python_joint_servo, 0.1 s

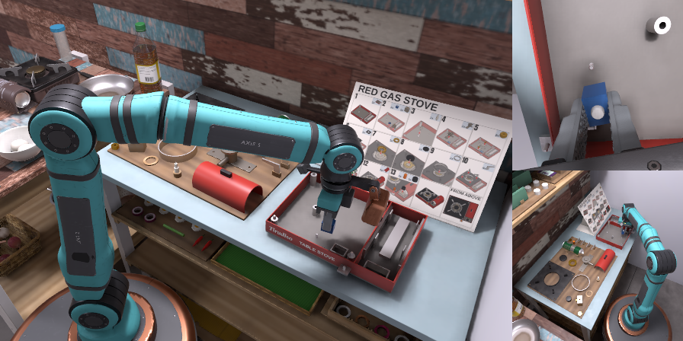R joints 43 3 100 1 77 26, 519 -424 80, 0 1 -100, 93 36 1, 21. Camera -112 -799 830, 55 54 -64, 70 -71 0
arm.servo_j([0.751, 0.057, 1.752, 0.011, 1.335, 0.454])
arm.gripper.move(0.021)

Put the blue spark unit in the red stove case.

arm.servo_j([0.807, 0.099, 1.730, 0.002, 1.307, 0.569])
arm.gripper.move(0.000)
